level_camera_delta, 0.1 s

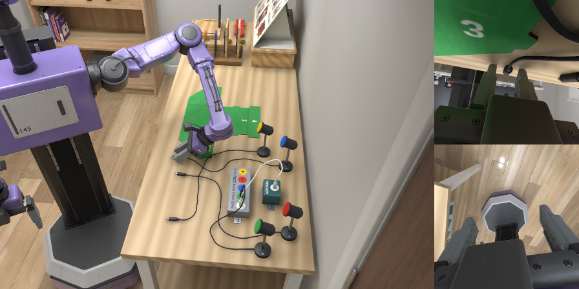R -477 765 494, 0 100 0, -91 0 -42, 94. L -144 994 960, -76 65 -1, 1 0 -100, 30. Base. Camera 1013, 0 70 71, 100 0 0

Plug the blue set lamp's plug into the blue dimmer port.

R500500500 L499500500500500499470 B500500500
